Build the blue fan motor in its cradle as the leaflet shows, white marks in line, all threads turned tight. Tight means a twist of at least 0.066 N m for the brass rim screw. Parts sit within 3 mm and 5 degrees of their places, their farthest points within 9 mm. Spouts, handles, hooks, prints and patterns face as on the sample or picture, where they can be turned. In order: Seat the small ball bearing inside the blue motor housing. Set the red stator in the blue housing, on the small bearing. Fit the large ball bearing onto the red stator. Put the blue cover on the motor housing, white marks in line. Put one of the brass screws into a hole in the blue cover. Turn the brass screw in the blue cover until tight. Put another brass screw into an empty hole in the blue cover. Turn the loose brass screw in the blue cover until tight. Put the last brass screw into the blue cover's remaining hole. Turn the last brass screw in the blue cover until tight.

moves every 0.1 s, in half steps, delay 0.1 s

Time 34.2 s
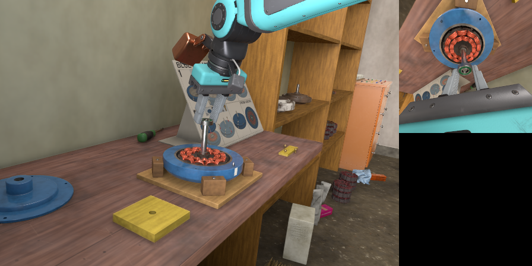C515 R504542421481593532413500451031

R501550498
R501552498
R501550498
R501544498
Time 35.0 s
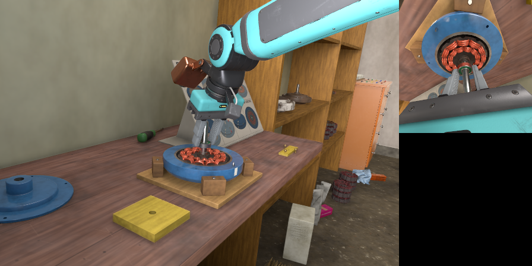C515 R504555421481593532413500451031

R500532500
R499542502
R498550503
R496550505
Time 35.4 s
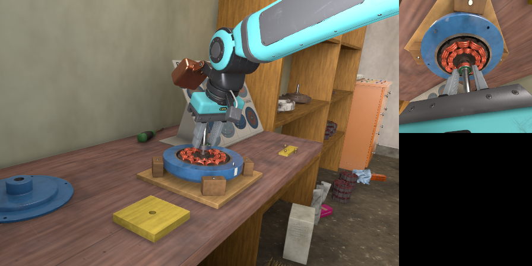C515 R504557421481592534413500451031

R498548506
R498540503
R498534503
hold
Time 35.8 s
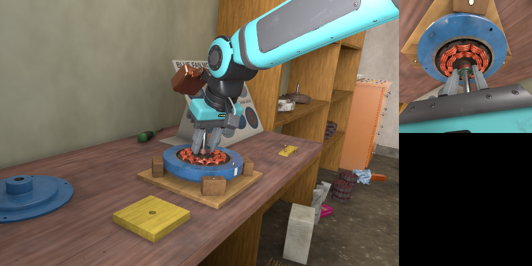C515 R504560421481592533413500451032

hold
R500518500
R501508498
R501504498
R502500497497498498526
R502498497
hold
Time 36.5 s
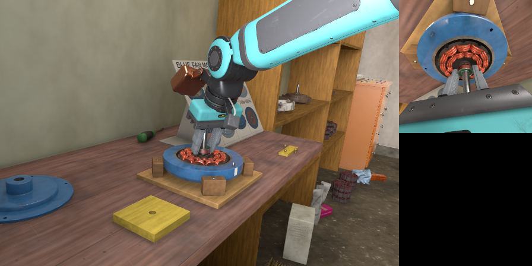C515 R504560421481592533413500451042

R501498498500500500500
hold
hold
hold
R505490489497494500512
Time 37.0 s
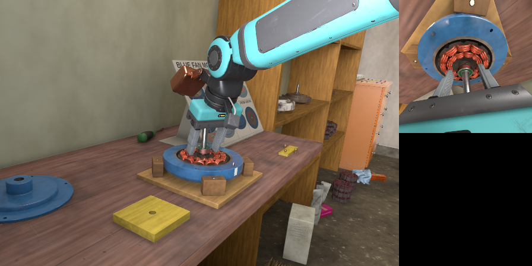C515 R504560421482593532413500450057

R509482477494488501500
R514468461490476500500
R514460448486468499500
R507456439481460498500
